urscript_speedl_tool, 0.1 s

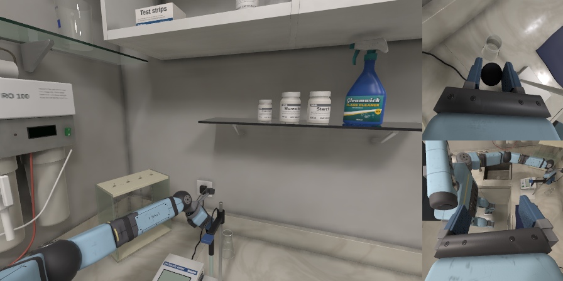R 281 -111 117, -83 53 17, 18 -2 98, 94. L 1 489 752, 65 72 25, 36 0 -93, 39. Camera 650, 0 18 98, 100 0 0

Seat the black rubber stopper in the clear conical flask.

speedl(in_tool([0.000, 0.000, 0.000, 0.00, 0.00, 0.00]), a=5) # right
rq_move(0) # right
speedl(in_tool([0.080, -0.001, 0.070, 0.03, 0.39, 0.03]), a=5) # left
rq_move(176) # left
